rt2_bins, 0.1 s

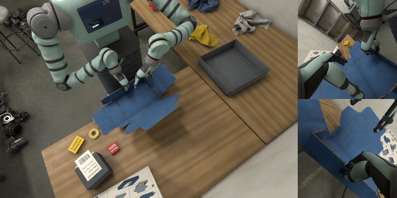R 285 -51 904, 0 0 -100, 100 1 0, 0, tips 13 33 104, 19 42 106, 3 45 104. L 377 23 1019, 8 -1 -100, -13 99 -2, 81, tips 13 10 103, 17 -88 105, 4 -90 105. Base. Camera 791 -159 1710, -41 19 -89, 53 84 -6

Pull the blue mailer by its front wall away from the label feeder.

0 128 133 125 128 126 126 255 128 128 128 128 128 128 128 128 128 128 128 128 128 128 128 0 128 128 128 128 128 128 128 128 128 128 128 128
